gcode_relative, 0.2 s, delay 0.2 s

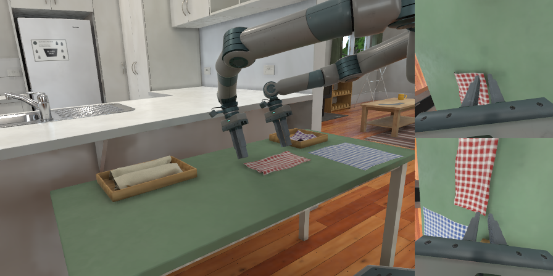R 605 51 43, -38 0 -93, 93 0 -38, 23. L 608 305 42, -38 0 -93, 93 -1 -38, 23. Base. Camera -260 1013 413, 82 -51 -25, -54 -84 -5

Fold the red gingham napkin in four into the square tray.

T2 G91 G1 X0.4 Y0.4 Z-0.7
